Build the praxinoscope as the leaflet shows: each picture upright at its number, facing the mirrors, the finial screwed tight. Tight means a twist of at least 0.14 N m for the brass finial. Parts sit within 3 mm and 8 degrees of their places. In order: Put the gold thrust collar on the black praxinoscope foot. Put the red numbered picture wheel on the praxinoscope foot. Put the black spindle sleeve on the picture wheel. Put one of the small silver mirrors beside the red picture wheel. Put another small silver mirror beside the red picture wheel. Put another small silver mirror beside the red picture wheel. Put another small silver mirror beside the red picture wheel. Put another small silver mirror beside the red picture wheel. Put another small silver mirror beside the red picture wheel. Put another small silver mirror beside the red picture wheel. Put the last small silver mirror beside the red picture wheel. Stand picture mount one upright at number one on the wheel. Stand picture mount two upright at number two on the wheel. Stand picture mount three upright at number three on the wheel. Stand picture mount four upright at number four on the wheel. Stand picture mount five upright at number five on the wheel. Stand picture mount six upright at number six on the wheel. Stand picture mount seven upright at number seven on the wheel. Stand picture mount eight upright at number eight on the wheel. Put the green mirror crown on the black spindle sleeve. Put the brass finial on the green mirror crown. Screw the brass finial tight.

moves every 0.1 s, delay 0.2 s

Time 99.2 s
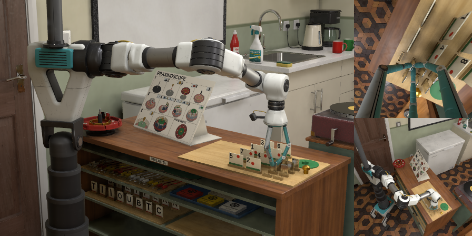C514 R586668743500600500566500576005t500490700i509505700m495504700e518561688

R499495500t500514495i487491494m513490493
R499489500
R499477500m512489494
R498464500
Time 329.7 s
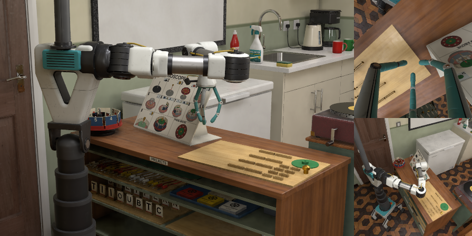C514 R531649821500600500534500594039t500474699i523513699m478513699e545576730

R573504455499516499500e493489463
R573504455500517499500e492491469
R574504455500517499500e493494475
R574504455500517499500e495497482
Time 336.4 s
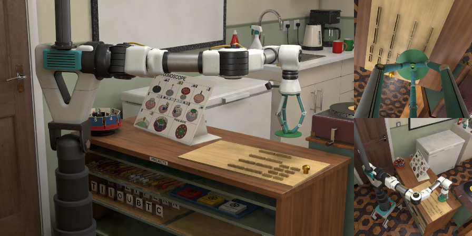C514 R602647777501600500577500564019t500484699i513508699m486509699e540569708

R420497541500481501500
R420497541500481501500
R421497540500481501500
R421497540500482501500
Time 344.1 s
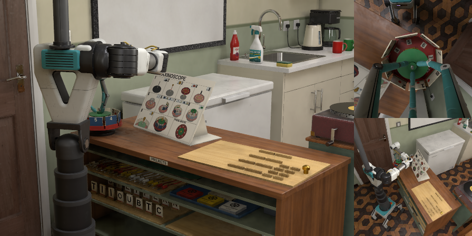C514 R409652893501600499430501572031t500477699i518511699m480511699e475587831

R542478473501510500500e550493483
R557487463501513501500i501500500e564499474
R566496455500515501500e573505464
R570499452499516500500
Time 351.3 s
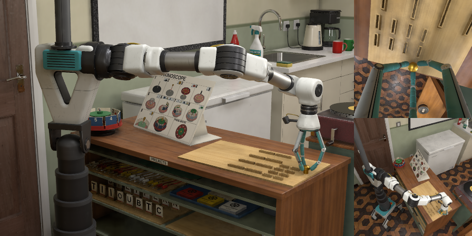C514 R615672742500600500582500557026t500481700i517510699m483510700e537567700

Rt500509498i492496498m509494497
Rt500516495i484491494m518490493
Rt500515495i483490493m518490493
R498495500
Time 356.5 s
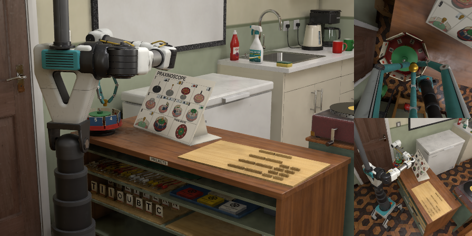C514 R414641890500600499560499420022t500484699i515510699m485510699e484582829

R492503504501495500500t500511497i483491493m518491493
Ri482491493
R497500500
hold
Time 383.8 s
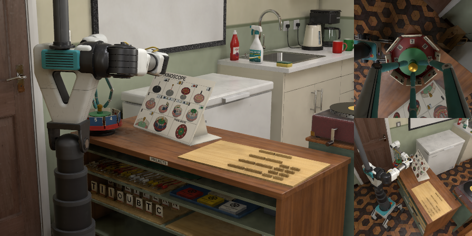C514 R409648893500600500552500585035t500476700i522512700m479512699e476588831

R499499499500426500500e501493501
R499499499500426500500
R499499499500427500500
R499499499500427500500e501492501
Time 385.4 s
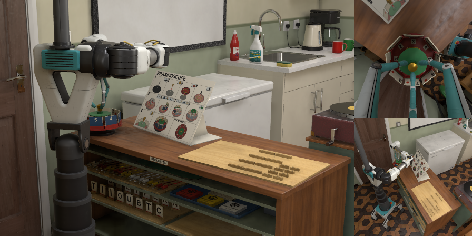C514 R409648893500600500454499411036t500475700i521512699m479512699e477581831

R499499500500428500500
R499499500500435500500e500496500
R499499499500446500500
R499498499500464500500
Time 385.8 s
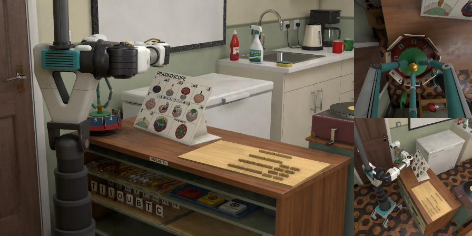C514 R409648893500600500532500405036t500475700i521512699m479512699e477579831

hold
hold
hold
hold
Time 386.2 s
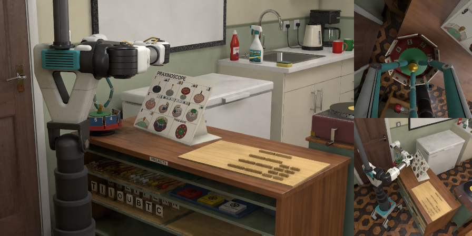C514 R409648893500600500572500430036t500475700i521512699m479512699e478578831

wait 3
R499500499
hold
hold
R498500499t500505500i496498500m504498500
hold
Rt500505500i496498500m504498500
Rt500505500i496497500m504498500
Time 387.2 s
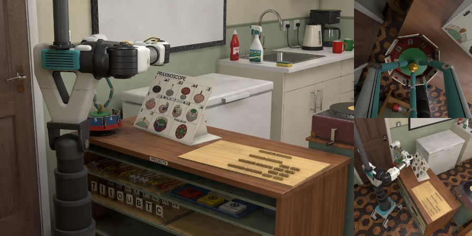C514 R409648893500600500573500432034t500477699i520512699m480511699e478578831

R499499499t500505500m504498500
Rt500502499i499499499m502499499
Rt500509497i489494496m511494496
Rt500516494i479488492m520488492
Rt500521492i474485489m526485489
hold
R499499499500507500500
R499499499500520500500
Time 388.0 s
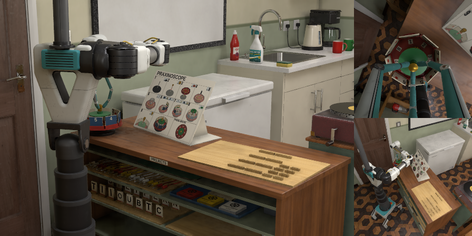C514 R409648893500600500573500432022t500483699i516509699m485508699e477579831

R500499499500537499500
R500499499500553499500
R500499499500565499500e499502500
R500499499501571500500
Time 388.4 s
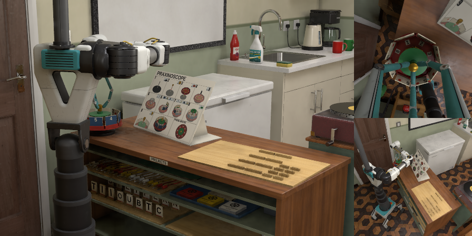C514 R409648893500600500555500416022t500483699i516509699m485509699e477579831

R499498499501574500500
R499499499501574500500
R499499499500575500500e499503500
R499499498500575500500
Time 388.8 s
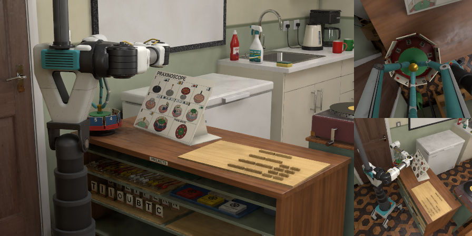C514 R409648893500600500482500402022t500483699i516509699m485509699e477580831

R499499498500575500500
R499499498500575500500
R499499498500574500500e497505501
R498499498500574500500
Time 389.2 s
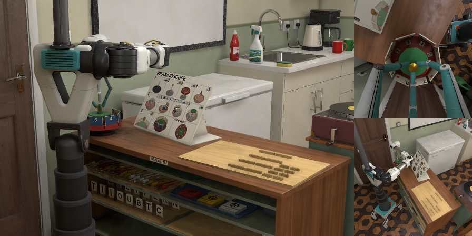C514 R409648893500600500416500445022t500483699i515509699m485509699e477581831

R498498498500574500500
R498498499500575500500
R498499499500575500500e496505501
R498499499500575500500
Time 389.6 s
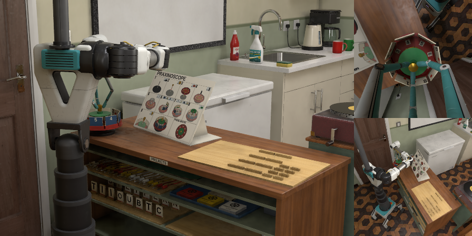C514 R409648893500600500403500523022t500483699i515510699m485509699e477583831

R498499499500575500500
R498499499500575500500
R498499499500575500500e498506500
R498499499500575500500
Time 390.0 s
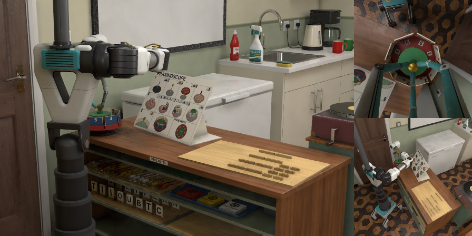C514 R409648893500600500450500586022t500483699i516509699m485509699e477585831

R498499499500575500500
R498499500500574500500
R498499500500574500500e497508499
R498498500500575500500
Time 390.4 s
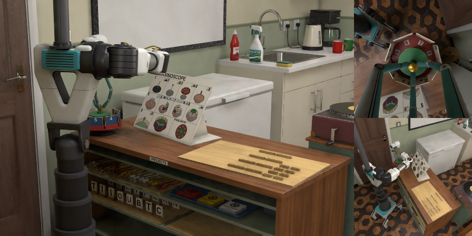C514 R409648893500600500528500596022t500483699i515510699m485509699e476587831

R499499500500575500500
R499499500501575500500
R499499500501570500500e497509500
R499499500500561500500
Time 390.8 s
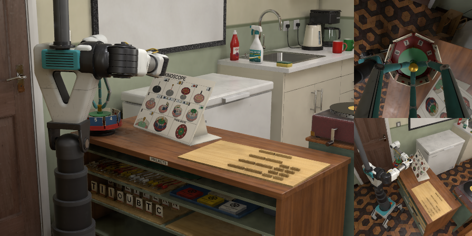C514 R409649893500600500589500546022t500483699i515510699m485509699e475590831

R499498500500546500500t500518494m526486489
R499498500500528500500
hold
hold
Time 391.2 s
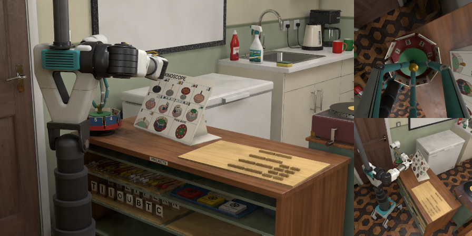C514 R409649893500600500599500484022t500483699i515510699m485509699e474593830

hold
hold
hold
Rt500509497i487492495m513492495
R499499499500498500500t500499500i500500501m500500501
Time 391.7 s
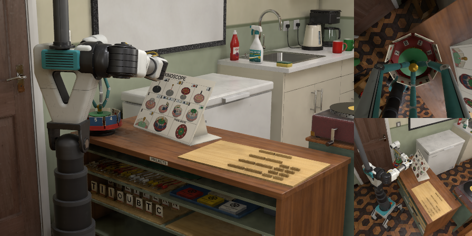C514 R409649893500600500597500477022t500483699i516510699m485509699e474594830

R499499499500496500500i501500500m499500500
R499499499500492500500t500499500i501501500m499501500
R499499499500482499500t500499500i501501499m499501499
R499499499500470499500t500498500i502501500m498501500
R499499499500454500500t500496500i503501500m498502500
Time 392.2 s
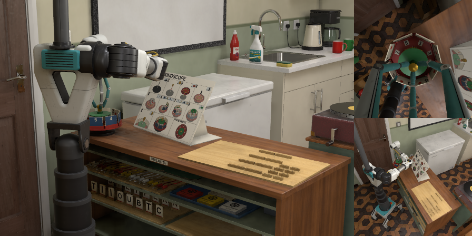C514 R409648893500600500598500482027t500481699i517511699m483510700e474593830

R499499499500442500500t500497500i502501500e504490501
R499499499500434500500m498502500
R499499499500430500500t500499500i501500500m498501500
R499499499500429500500
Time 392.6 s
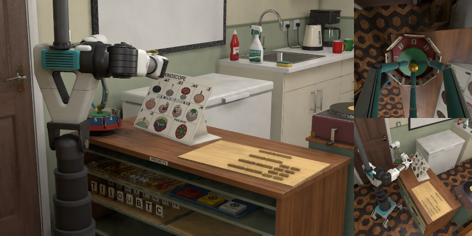C514 R409648893500600500595500531033t500477699i520512699m481512700e475592831

R499499499500428500500e503490501
R499499499500428500500
R499499499500428500500
R499499499500428500500t500499500
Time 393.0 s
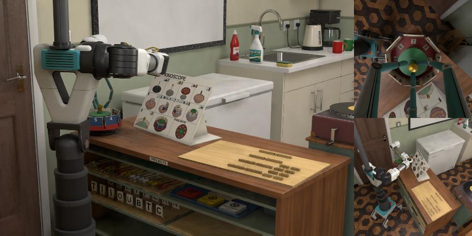C514 R409649893500600500547500588035t500476699i520512699m479512700e476589831

R499500499500428500500
R499499499500428500500e501491501
R499499499500428500500
R499498500500428500500
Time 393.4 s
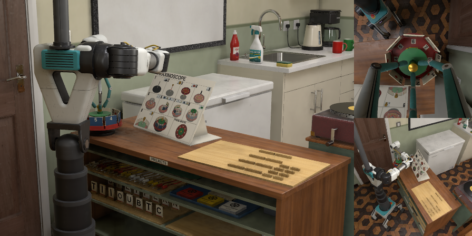C514 R409649893500600500471500596036t500475699i520512699m479512700e477586831

R499499499500427499500
R499499499500427499500
R498499499500429500500e498493502
R498499499500437500500
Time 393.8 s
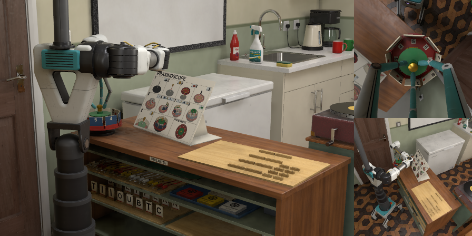C514 R409648893500600500412500547036t500475699i520512699m479512700e477584831

R499499499500447500500
R499499499500465500500
hold
hold
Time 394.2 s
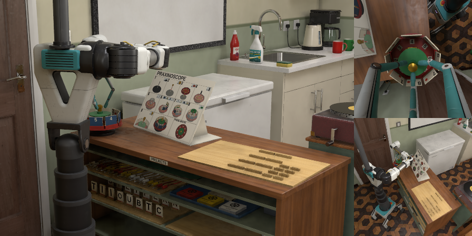C514 R409649893500600500402500482036t500475699i520512699m479512700e477582831

hold
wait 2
Rt500502500i498499500m503498500
Rt500504500i496498500m504497500
Rm504497500
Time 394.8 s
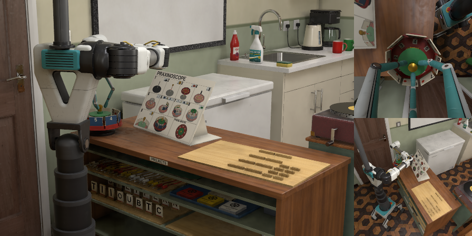C514 R409648893500600500404500471036t500475699i520512699m479512700e477582831

Rt500504500i496498500m504497500
Rt500504501i496498501m505497500
Rt500504500i496498500m501500499
Rt500504499i494497498m507496498
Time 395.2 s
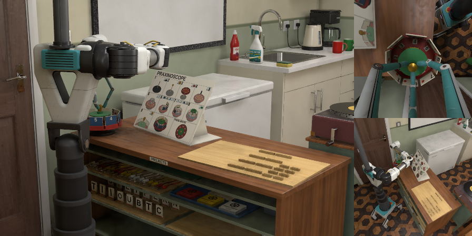C514 R409648893500600500404500471025t500480700i516509700m484509700e477582831

Rt500511495i485491493m517490493
R499499500500501500500t500514495i482489492m520488492
R499499500500511500500
R499499500500523500500t500513496
R499499499500538499500i483490493m518489493
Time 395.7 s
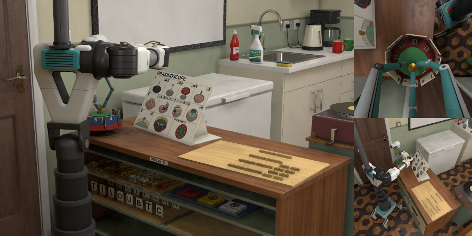C514 R409649893500600500404500472022t500482699i515509699m485509699e477582831

R499499499500549499500e499502500
R499499499501556499500
R499499499501559500500
R499499499500560500500
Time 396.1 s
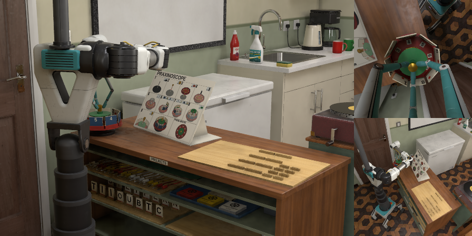C514 R409649893500600500401500512022t500482699i515508699m485509699e477583831

R499499499500560500500
R499499499500554500500e498504500
R499499499500546500500i482491493m517488493
R499498499500539500500
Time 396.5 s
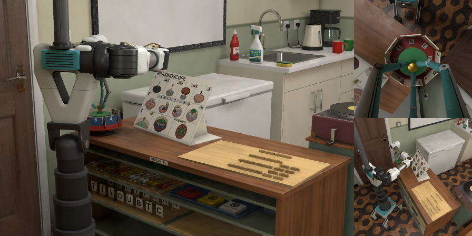C514 R409649893500600500428500569022t500482699i515508699m485509699e477584831

R499499499500534500500
R499499499500531500500
R499499499500530500500
R499498499500529500500
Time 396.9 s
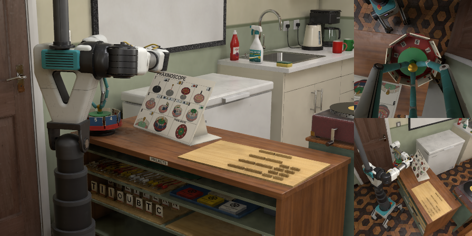C514 R409649893500600500464500593022t500482699i515509699m485509699e476586831

R499498499500529500500e499501500
R499498499500529500500
R499499499500529500500m516487493
R499499498500529500500t500514495i480491492m517486492
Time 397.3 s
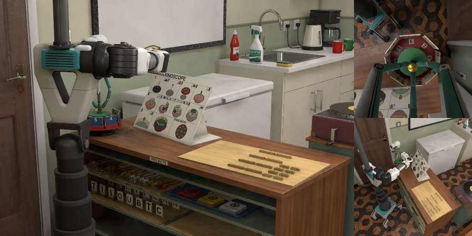C514 R409649893500600500495500600022t500482699i515508699m485509699e476587831

R499499498500528500500t500516495i477490491m519484492
R498498499500524499500t500518494i474490489m521482490
R498498499500518499500i472489488m521480489
R498498499500513500500i471490488
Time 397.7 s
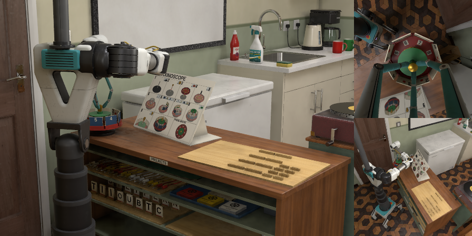C514 R409649893500600500526500597022t500482698i516507699m487511699e476588831

R498498499500511500500i471491488m519479489
R499499499500499500500
Ri471492489m519478490
hold
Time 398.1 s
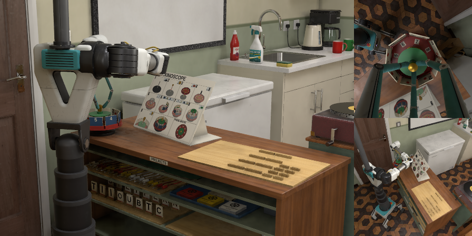C514 R409649893500600500540500592022t500482698i516507699m487511699e476588831

Rt500518493i470492488
hold
Rt500515495i477492491m517484492
R499498499500498500500t500506499i491497498m506493498
R499498499500496500500t500499500i501500500m499500500
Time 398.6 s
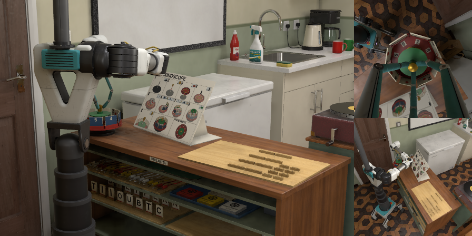C514 R409649893500600500535500594022t500482698i516508699m487510699e476588831

R499497499500495500500t500499500i501501500m499500500
R499497499t500498500i501501500m499501500
R499496499t500498500i501501500m498501500
R499494499t500495500i504503500m495502500
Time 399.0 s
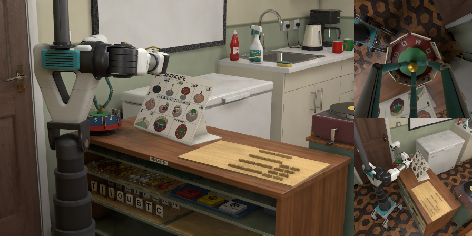C514 R409648893500600500531500595026t500480699i518509699m485511699e476588831

R499488499t500489501i509506500m489505500
R499480499t500485501i513508500m486507500
R500467499i510507500m488505500e500479503
R503457497500498499500e505464502
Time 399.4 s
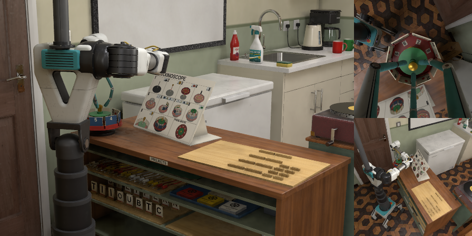C514 R409646893500600500531500595044t500471699i525513700m477515700e476587831

R515455493500492499500e516464498
R528460488500485500500e529464493
R540471484500480500500e540469487
R546480482500477500500e546477482
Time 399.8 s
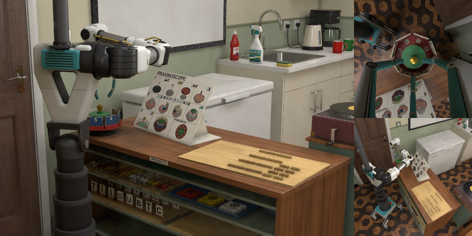C514 R412634892501600500526500596062t500463700i532519700m468519700e477579831

R548486481499476500500e545487480
R548489480499476500500e543494479
R548489481499476500500
R548489481499476500500
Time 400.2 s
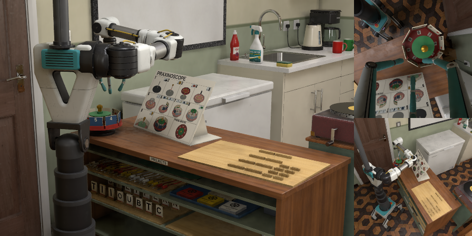C514 R426628887500600501502499600062t500463700i532519700m467519700e491571826

R548489481499475500500e540496474
R547490481500475499500e538485472
R543490483500478499500e534484473
R536491484500481499500
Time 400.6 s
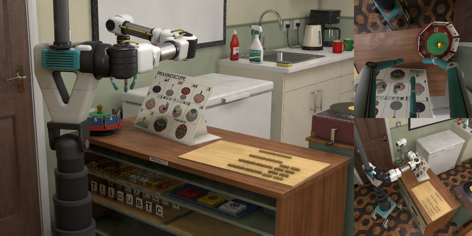C514 R442625881500600500476500597062t500463700i532519700m467519700e504570818

R527494488499486500500
R518496492499490500500
R510497496
hold
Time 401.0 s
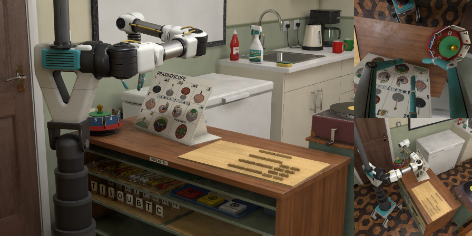C514 R453623876500600500457500590062t500463700i532519700m467519700e514566810

hold
hold
hold
hold
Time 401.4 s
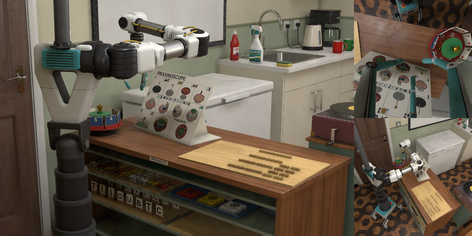C514 R455622875500600500454500589062t500463700i532519700m467519700e516566809

hold
hold
hold
hold
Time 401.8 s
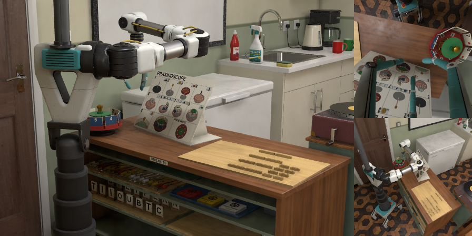C514 R455622875500600500454500589062t500463700i532519700m467519700e516566809

hold
hold
hold
hold
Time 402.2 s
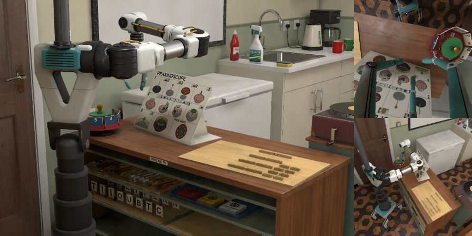C514 R455622875500600500454500589062t500463700i532519700m467519700e516566809

done
